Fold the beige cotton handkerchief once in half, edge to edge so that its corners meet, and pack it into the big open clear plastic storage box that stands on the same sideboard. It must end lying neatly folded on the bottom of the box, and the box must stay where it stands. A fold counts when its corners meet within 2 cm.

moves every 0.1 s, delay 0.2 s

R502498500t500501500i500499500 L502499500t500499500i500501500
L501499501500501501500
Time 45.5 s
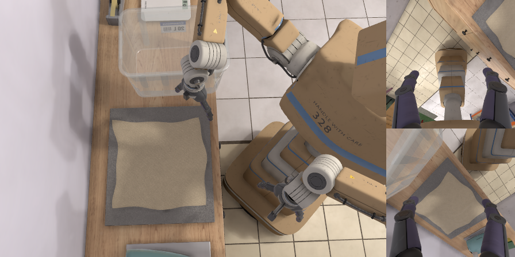C572 R499765357500600500573500432126t500426646i500574647e514677407 L564765277500600500427500569126t500575646i500426647e614683258

R501498501499500501500 L499499502499502503500t500499500i500501500
R500497502498501502500t500503501i500496501 L496500504498505506500t500497501i500505502e501497502
R500496502497501502500t500510503i500486504 L494501507497508508500t500490503i500515504
R500496503496501503500t500503501i500496501 L492502509496510510500t500497501i500504501
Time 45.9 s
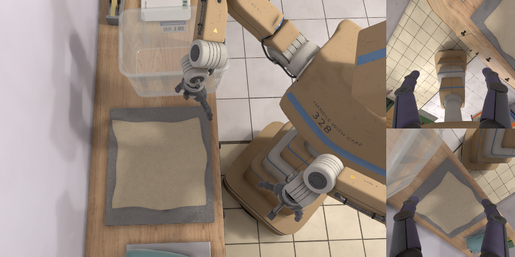C572 R499764358499600498572499431125t500428647i500570647e515677409 L562765278494600498431498573125t500572647i500430648e615682258

R499495502495501503500t500512503i500481504 L490503510495511512500t500488503i500519504
R499495502495500503500t500500498i500502497 L489503510495511513500t500500498i500497497
R499496502496500503500i500504497 L490502510496511513500i500496497
R500496501496500503500t500498497i500506496 L490502509496511513500t500502497i500493496
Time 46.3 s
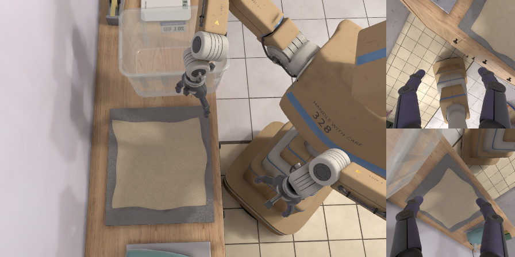C572 R498763358495600492572498431104t500438649i500558650e516681415 L557767282479598493443493582104t500562649i500442650e616682258

R501497499496500503500t500503500i500498500 L490502509496512513500t500497499i500500498
R501497499495500504500t500515502i500479502 L490503509495512514500t500494499i500503499
R500497499495500503500t500505500i500496500e503506511 L490503509495511513500t500495500i500504500
R499497499496500503500i500500498 L490503509496511513500t500496500i500505500
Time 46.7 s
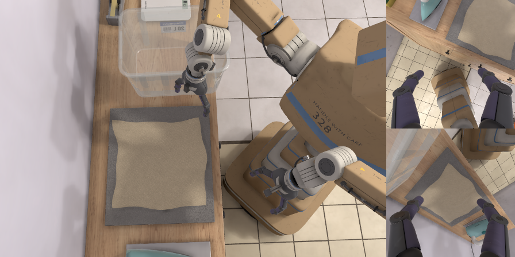C572 R497762358490598484572496431093t500443648i500553649e517684421 L551768286457590492462490592106t500561646i500438647e616682257

R500497498496500503500t500497498i500504498 L490502509496512513500i500505500
R500497497495500503500t500501499i500499499 L490502508495512513500i500505500
R499497498495500503500t500504500i500497500e502509509 L490503508495512513500t500498500i500505500
R499498498496499503500t500505500i500499500 L489503509496512513500t500497500i500505500
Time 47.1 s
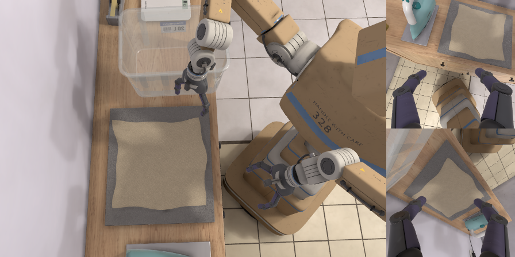C572 R496762357487597478572494431097t500442646i500556647e518687425 L546769290442582495478490597098t500558646i500443647e615684256

R500497497496499503500t500512500i500485500 L489503509496511513500t500496500i500505500
R501497496495499503500t500503500i500496500 L490503509495511513500i500505500
R501497495495499503500t500501500i500496500e501508506 L489503509495512513500t500496500i500505500
R501497495496499503500t500499500i500499500e502503505 L490503509496511513500t500498500i500505500
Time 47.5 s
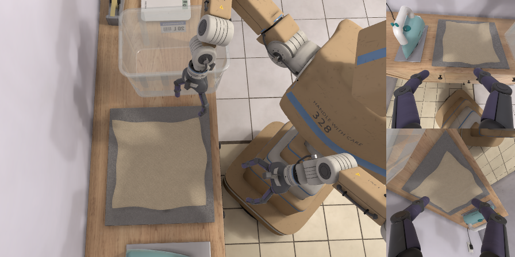C572 R495761356483594471573493432079t500451646i500547647e518692428 L540771294428569501496495600088t500554646i500449647e613689254

R501496495496499503500t500502500 L491503507497510512500t500488500i500519499
R502497495497499503500t500504500i500498500 L493502506497508509500t500497500i500503500
R502498497498499502500t500503500i500496500 L495500504498506507500t500498500
Rt500510500i500484499 L497499503499504504500t500499500
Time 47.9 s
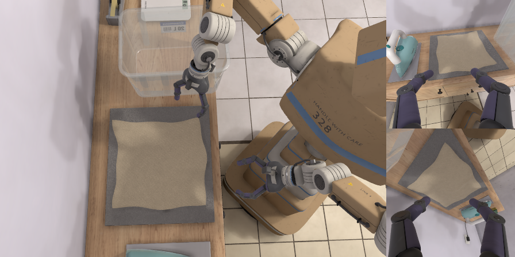C572 R495760353479592466575492434077t500452646i500546647e519693430 L535772297418556509512502599070t500547646i500460646e612696251

R501498500499500500500t500502500i500495500 L500499501t500498500
R501498500i500504500
Li500499500
hold
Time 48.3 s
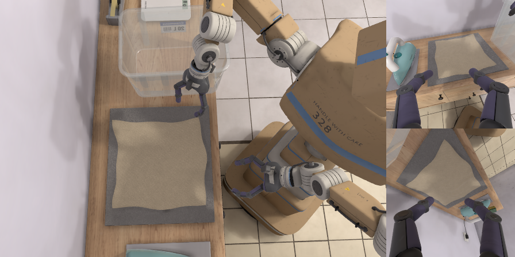C572 R495760353479591464575491434069t500456646i500541647e519695431 L534772298417554511514503599073t500546646i500456646e612697250

Rt500499500
R502498500
R503497501 L503498501
L503497501
R503498500
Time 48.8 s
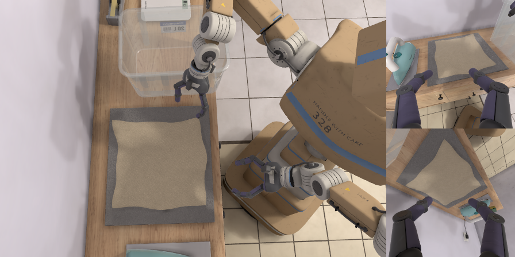C572 R495760353479591464575492434073t500455646i500544647e519695431 L534772298417554511514503599074t500546646i500455646e612697250

hold
hold
hold
R501498500
R500499500498502499500 L502499500
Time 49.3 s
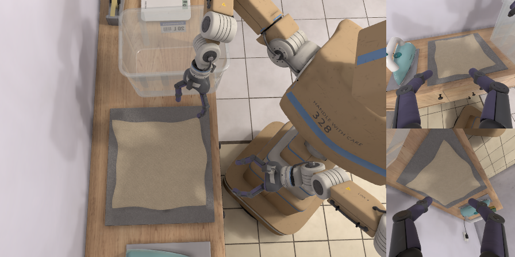C572 R495760353479591465575492434073t500455646i500544647e519694431 L534772298417554511514503599074t500546646i500455646e612697250

R498501499496505497500
R496503498495508496500e497513504
R495504497493509494500e498516504
R495506494492511492500e495522504
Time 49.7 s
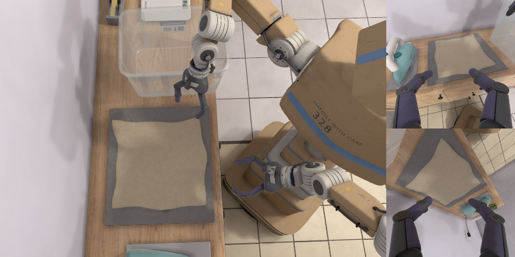C572 R494761353480590462570486430073t500455646i500544647e518698432 L534772298417554511514503599074t500546646i500455646e612697250

R494509491491512491500e492528501
R495511487491512490500e490530497
R496513481491511489500e486533492
R498513476492510488500
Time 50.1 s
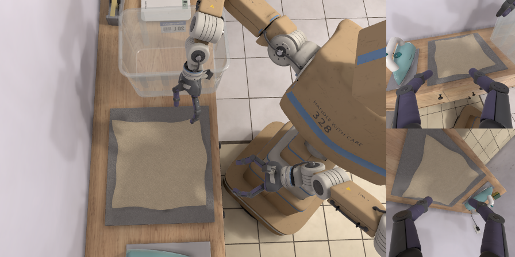C572 R491765348485587453554467423073t500455646i500544647e515709432 L534772298417554511514503599074t500546646i500455646e612697250

R501513471494508488500e482528481
R502513468496507489500e481523474 Le499501501
R503511464498505491500e479516469
R503508464501504494500e479508464
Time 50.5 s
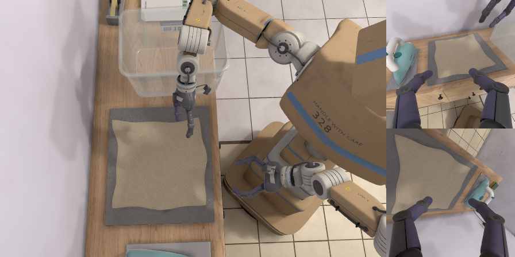C572 R490772336495584446536451421073t500455646i500544647e508721424 L534772298417554511514503599074t500546646i500455646e612697250

R503506467503503496500e481500463
R501503469504503499500e484492464 L502498500
R498500473506503501500e486486463
R494496479507503504500e489482466
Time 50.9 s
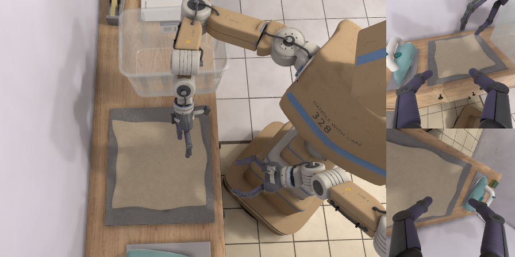C572 R491775321498586449529452417073t500455646i500544647e500721408 L534772298417554511514503599074t500546646i500455646e612697250

R490494483507503506500e493480468
R488491488507504507500e496477472
R487490492506505508500e499476476
R486489495505505508500e500480482
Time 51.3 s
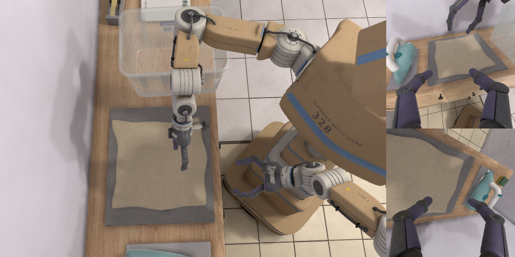C572 R486774314490591459528463411073t500455646i500544647e497712395 L534772298417554511514503599074t500546646i500455646e612697250

R488489498504504507500e501484485
R491490499503503506500e501488490
R494493500502502504500e501493492
R499496500e501495495
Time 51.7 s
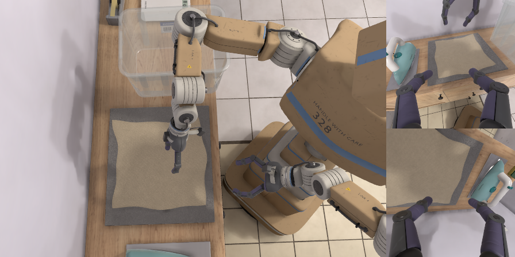C572 R479769312477591466526471408073t500455646i500544647e497705389 L534772298417554511514503599074t500546646i500455646e612697250

Re500499498
hold
hold
hold
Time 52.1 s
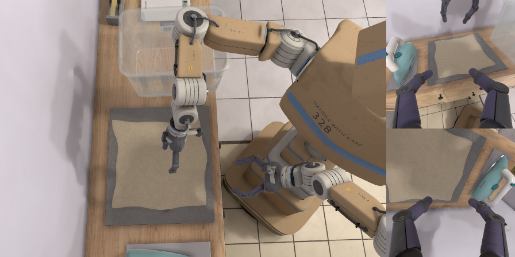C572 R479769312477591466525472407073t500455646i500544647e497704388 L534772298417554511514503599074t500546646i500455646e612697250

R502501500e499506497 L502501500e500504500
R502506500e498518496 L502507500e500513497
R501514500e497528496 L501514500e500524494
R501520500e497533496 L501520500e499530493
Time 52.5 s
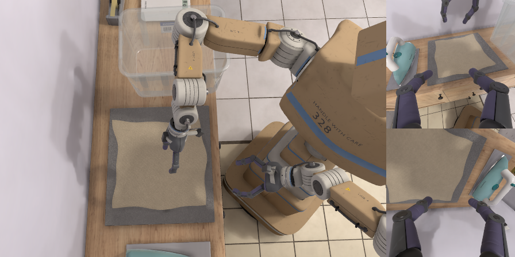C572 R479771312477591466525472407073t500455646i500544647e497707388 L535774298417554511514503599074t500546646i500455646e612699249

R502524500e497533496 L501523500e499532494
R502522500e498528497 L502522500e499531495
R502520501e499524498 L502521500e499529496
R502518500e499521498 L502518501e499526497
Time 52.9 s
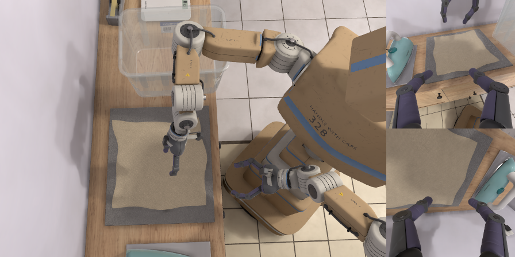C572 R479781312477591466525472407073t500455646i500544647e496721387 L534784298417554511514503599074t500546646i500455646e612712247

R502518500e499520498 L502518501e499525497
R501518500e499519498 L502518500e499525497
R501518500e499521498 L501519500e499526497
R502520500e499523498 L501521500e499528496
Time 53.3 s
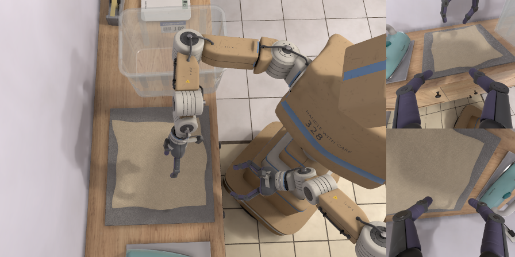C572 R479791312477591466525472407073t500455646i500544647e495729387 L534794298417554511514503599074t500546646i500455646e612723245

R502518500e499520498 L501518500e499526496
R502516500e499518498 L502515500e500523497
R502514500e499518498 L502515500e500523497
R502510501e499516498 L502511500e500521497
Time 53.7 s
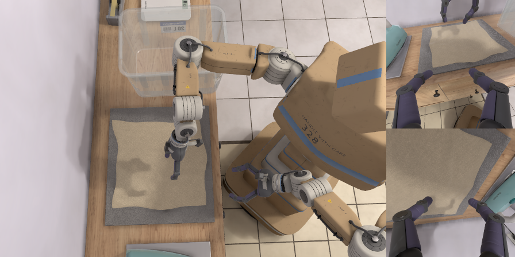C572 R479799312477591466525472407073t500455646i500544647e495738387 L534801298417554511514503599074t500546646i500455646e611733244

R501504501 L501505500e499514497
R501499500 L501499501e500506498
hold
hold
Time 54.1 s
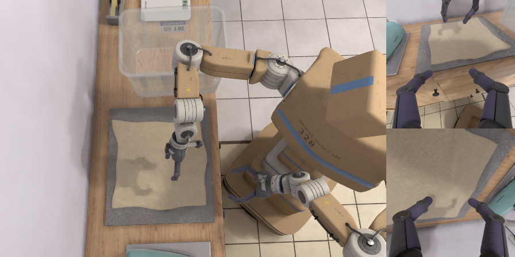C572 R479801312477591466525472407073t500455646i500544647e495742387 L534804298417554511514503599074t500546646i500455646e612739243

hold
R503500498502501502500
R504500495504501503500 L502499500
R506502490507502505500
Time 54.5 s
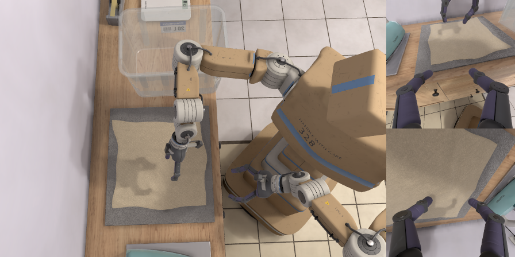C572 R479802312476591467525473407073t500455646i500544647e495742386 L534805298417554511514503599074t500546646i500455646e611739243

R507506487510503507500
R508513485512504509500
R508521485513504510500e513485446
R507530488510503508500e513494453
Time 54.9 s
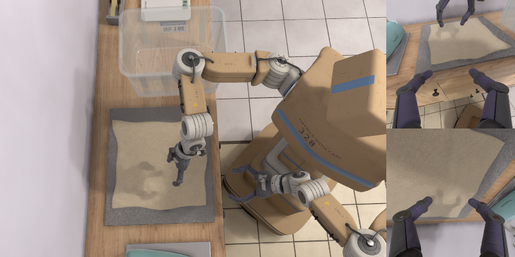C572 R481806307466592481523488403073t500455646i500544647e497735371 L534805298417554511514503599074t500546646i500455646e612739243

R504534493506502505500e510501467
R502528498e505503483
R502519500e503502491
R502508501
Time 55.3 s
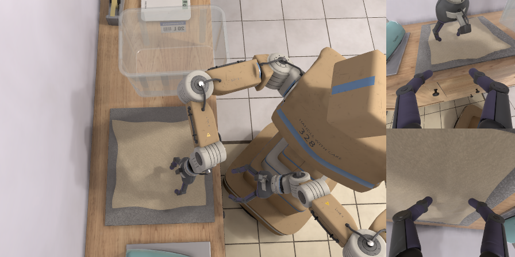C572 R482819304458591492520501402073t500455646i500544647e501733356 L534805298417554511514503599074t500546646i500455646e611739243

hold
hold
hold
R502499500
R502500500
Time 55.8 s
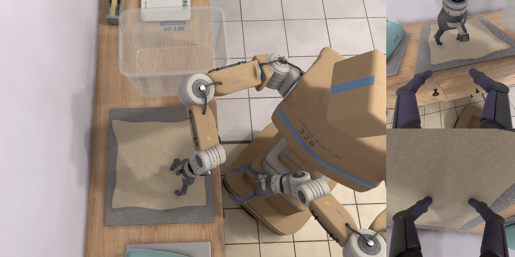C572 R482822304459591492521500402073t500455646i500544647e501734356 L534805298417554511514503599074t500546646i500455646e611739243

R501500500
R501501500i500501500
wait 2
R501501500
R502501498501501500500
R502501496501502500500
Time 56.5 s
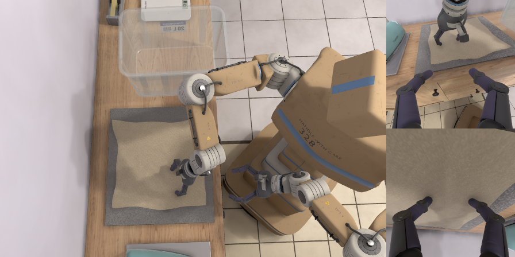C572 R482822304459591491521499402074t500455646i500545646e501734356 L534805298417554511514503599074t500546646i500455646e611739243

R501501492501503500500
R501501489501503500500i500504501
R502501487501504500500
R502501486501504501500i500505501
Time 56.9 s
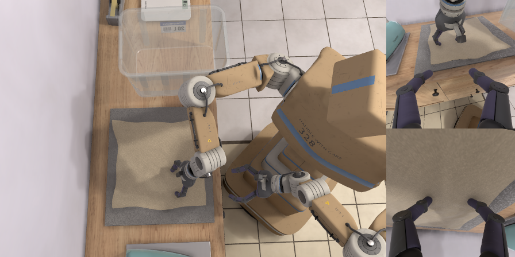C572 R482822301459591492517500402072t500454646i500542646e503735352 L535805298417554511514503599074t500546646i500455646e611740243

R502501486501504501500i500506501
R502501486501504500500i500507501
R502501486500504500500
R502501486500505500500i500507501
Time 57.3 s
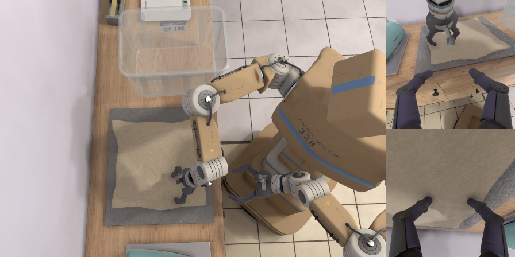C572 R482822296458590495512500401072t500454646i500542646e506736345 L535805298417554511514503599074t500546646i500455646e611740243

R502501487501504500500i500507500
R502501488501503500500i500507500
R502501491501503500500
R502501494
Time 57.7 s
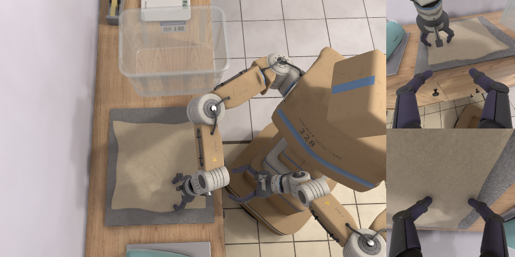C572 R482822289458591497505500400074t500454646i500545647e510737339 L534805298417554511514503599074t500546646i500455646e611740243

hold
hold
hold
R501501499
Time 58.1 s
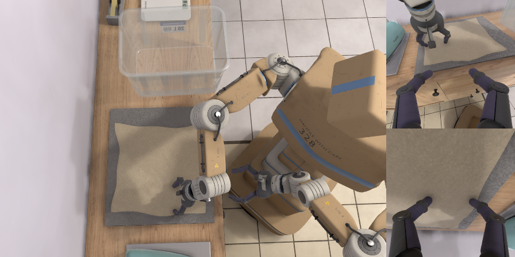C572 R482822288458591498503500400075t500454646i500546646e511738337 L535805298417554511514503599074t500546646i500455646e611739243

R501501498501501500500
R501501498
R500501498i500504501
R500501498501501500500i500503501
R500501499
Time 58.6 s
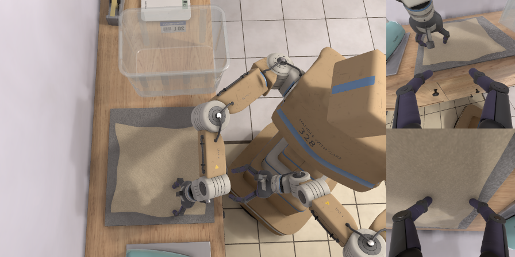C572 R482822287458591499503500400075t500454646i500546646e512738336 L535805298417554511514503599074t500546646i500455646e611740243

R500501499
R500501498501501500500
R500501498i500503500
R500501499
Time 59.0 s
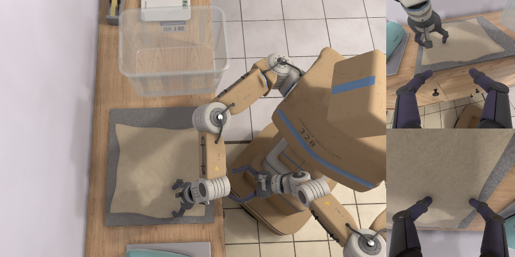C572 R482822285458591499501499400075t500454646i500545647e513738335 L535805298417554511514503599074t500546646i500455646e611740243

R500501499
R501501500501501500500
R501501501
hold
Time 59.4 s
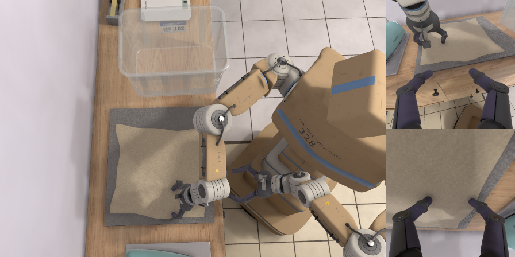C572 R481822284458591499501499400074t500454646i500545646e514739334 L535805298417554511514503599074t500546646i500455646e611740243

hold
R501501501
R500501499501501500500
R500501498501502500500
R500501498
R501501499501502500500
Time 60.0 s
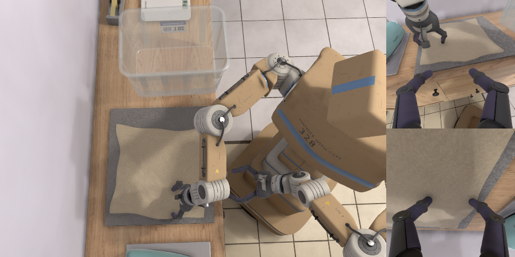C572 R481822284458591500500500400074t500454646i500545646e515739333 L535805298417554511514503599074t500546646i500455646e611740243

R501501499
R500501498501502500500
R500501498
R500502498501502500500
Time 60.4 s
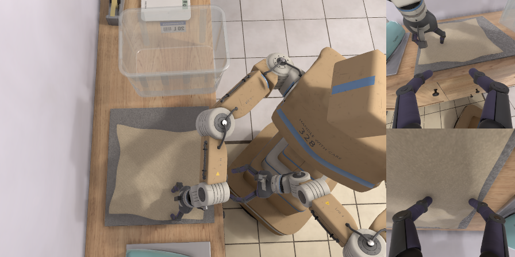C572 R481822283458591501497500400074t500454646i500545646e516740331 L535805298417554511514503599074t500546646i500455646e611739243

R500501498501502500500
R501501499501502500500i500504501
R501501499
R500501498501502500500
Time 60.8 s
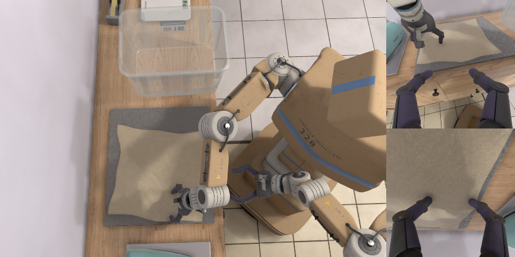C572 R480822281458591502494500400074t500454646i500545646e518741329 L535805298417554511514503599074t500546646i500455646e611740243

R500501498
R501501499501502500500
R501502499
R500502499501502500500
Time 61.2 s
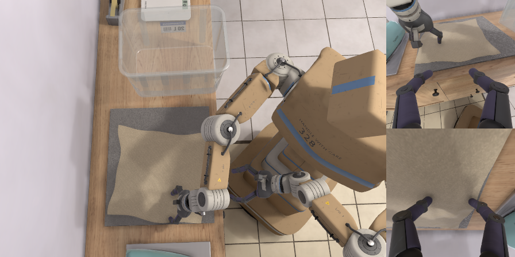C572 R480822280458591503492500400074t500454646i500544647e520742327 L535805298417554511514503599074t500546646i500455646e611740243

R500501498501502500500i500505501
R501501499501502500500
R501502499
R501502500501501500500i500505500
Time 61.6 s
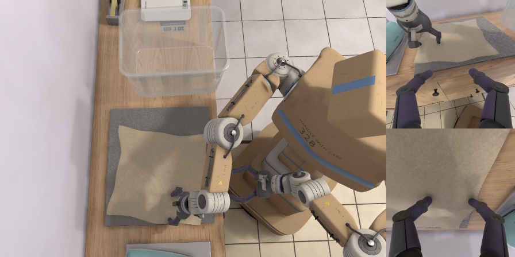C572 R479822279458591504489500401074t500454646i500545647e522743324 L535805298417554511514503599074t500546646i500455646e611740243

R501502501
Ri500506500
hold
hold
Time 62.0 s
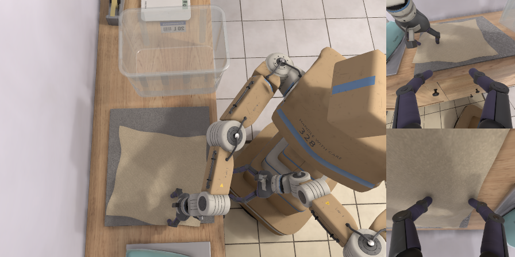C572 R479822278458590505488500401074t500454646i500545647e524744323 L535805298417554511514503599074t500546646i500455646e611740243

R503501502
R504501501501501500500
R505502501
R505501501
R505501501i500502500
R505501501t500504500i500493500
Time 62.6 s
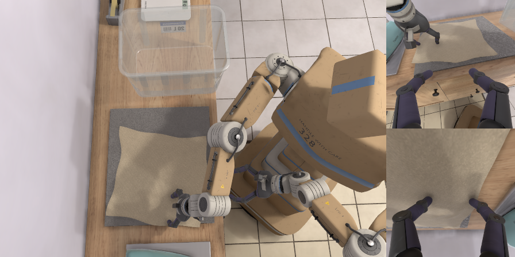C572 R480822278457590505487500401076t500454646i500546647e525744323 L535805298417554511514503599074t500546646i500455646e611739243

R506502501501501499500t500508499i500486499
Rt500511499i500481498
R505501503t500505500i500491500
Rt500501501i500500501
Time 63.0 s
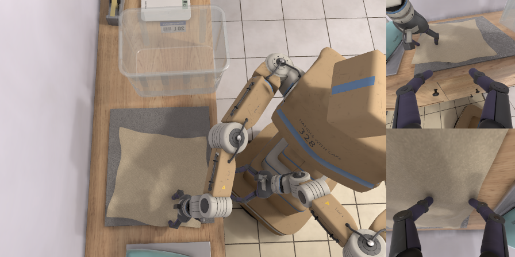C572 R481822277458591505487500401065t500460646i500541646e526745322 L535805298417554511514503599074t500546646i500455646e611739243

Rt500501500i500501501
Rt500501500
Rt500501500
hold
R502497502t500501500
R501490503
R496479506t500495500i500506500 L499499500
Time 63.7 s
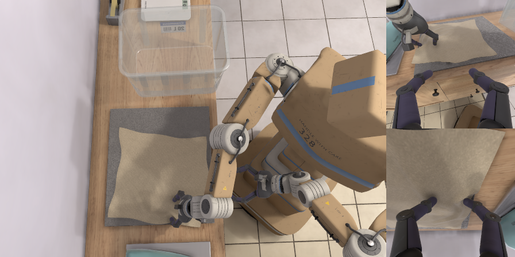C572 R481822277458591506487500401053t500464646i500534646e526745322 L535805298417554511514503599074t500546646i500455646e611739243

R490470513t500490500i500511500e493479509 L497499501
R483467522e486470518 L495500502
R476472532e478472528 L492501503
R471479537500500500500t500498500e475481531 L490503504
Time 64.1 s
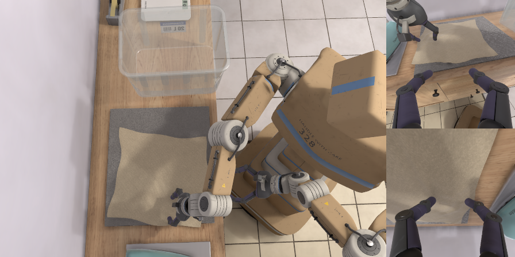C572 R478813280458591506487500401067t500458646i500541646e522735327 L533805298417554511514502599074t500546646i500455647e611740243

R468484539e476487532 L488504504
R466488539 L486505504
R465492537500500499500 L483505505
R464494534500500497500 L480506505501499501500
